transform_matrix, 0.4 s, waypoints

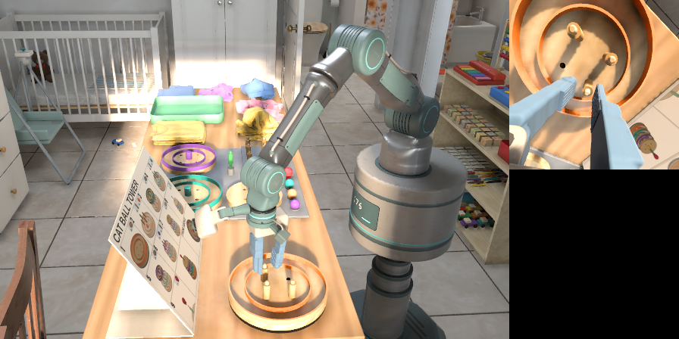R 617 236 70, 1 0 -100, 100 1 1, 30. Base. Camera 977 1077 823, -33 -82 -47, -93 37 1
matrix: -0.013 1.000 0.009 0.617 1.000 0.013 -0.005 0.236 -0.005 0.009 -1.000 0.070; gripper: 0.030
base: 0.000 0.000 0.000

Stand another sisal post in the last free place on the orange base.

matrix: -0.005 1.000 0.005 0.597 1.000 0.005 -0.005 0.176 -0.005 0.005 -1.000 0.119; gripper: 0.031
